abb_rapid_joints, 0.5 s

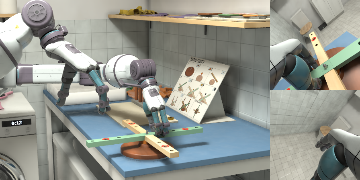R joints 133 84 -64 104 72 -96 43, 640 -609 291, 0 0 -100, 87 -49 0, 119, tips 21 -14 152, 30 130 154, 6 130 155. L joints 122 19 -79 80 85 -60 -9, 856 -145 78, 12 0 -99, -37 93 -4, 28, tips 21 -33 153, 29 -81 155, 6 -82 154. Torso joints 289. Camera 795 -1773 547, -1 98 -19, 100 1 -1
T_ROB_R: MoveAbsJ [133.1,84.4,-63.6,104.3,71.6,-96.4,42.6], vmax, fine, tool0;
T_ROB_R: g_MoveTo 119.0;
T_ROB_R: Set_thumb [21.3,-13.6,151.9];
T_ROB_R: Set_index [29.9,129.6,153.6];
T_ROB_R: Set_middle [5.7,130.2,154.5];
T_ROB_L: MoveAbsJ [122.5,18.8,-78.7,80.3,84.5,-59.8,-9.2], vmax, fine, tool0;
T_ROB_L: g_MoveTo 27.7;
T_ROB_L: Set_thumb [21.4,-33.0,153.2];
T_ROB_L: Set_index [29.0,-80.7,155.3];
T_ROB_L: Set_middle [5.9,-81.6,154.1];
Set_torso [288.6];

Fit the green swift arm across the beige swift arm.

T_ROB_R: Set_thumb [21.2,-13.5,151.9];
T_ROB_L: MoveAbsJ [122.5,18.8,-78.7,80.4,84.4,-59.8,-9.1], vmax, fine, tool0;
T_ROB_L: g_MoveTo 44.9;
T_ROB_L: Set_thumb [21.2,-24.9,152.8];
T_ROB_L: Set_index [29.5,-90.3,154.4];
T_ROB_L: Set_middle [5.9,-90.2,154.1];
